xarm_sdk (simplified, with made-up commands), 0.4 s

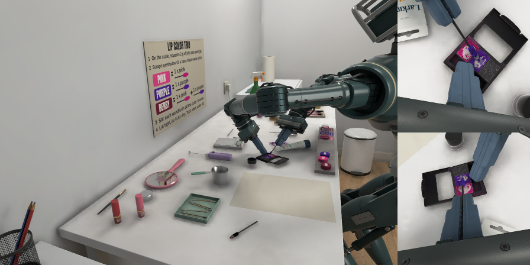R 302 274 52, 6 76 -64, 100 -9 -1, 2. L 336 332 24, -50 -27 -82, -47 88 0, 0. Base. Camera -275 1166 458, 73 -60 -32, -65 -76 -5
right.set_servo_cartesian([302.4, 274.3, 51.9, -179.0, -50.1, 84.0])
right.set_gripper_position(15)
left.set_servo_cartesian([336.3, 332.4, 24.0, -179.9, -34.7, -152.0])
left.set_gripper_position(0)
base.move(0.0, 0.0, 0.0)

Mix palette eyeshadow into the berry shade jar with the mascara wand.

right.set_servo_cartesian([308.0, 280.6, 50.6, -179.0, -49.9, 83.8])
right.set_gripper_position(0)
left.set_servo_cartesian([334.9, 333.0, 17.9, -180.2, -34.7, -151.8])
base.move(-0.1, -0.1, 0.0)
